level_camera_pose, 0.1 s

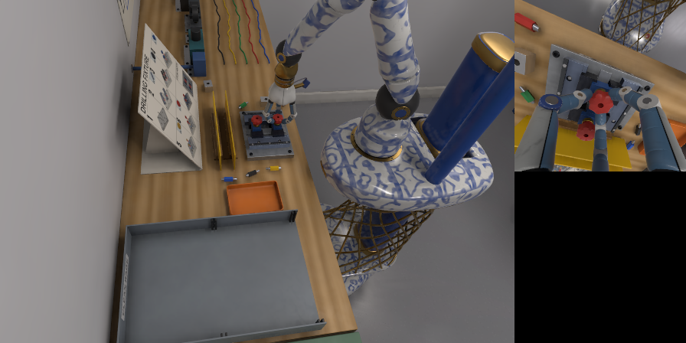R 133 830 867, 0 100 0, 0 0 -100, 29, tips 0 -22 146, 20 11 145, -20 12 146. Base. Camera 910, 6 79 61, 100 -7 0
R533708467500600500500500400029t500500500i500500500m500500500 B500500500

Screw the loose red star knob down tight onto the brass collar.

R533707467500600500458500409015t500513494i482491490m519487489
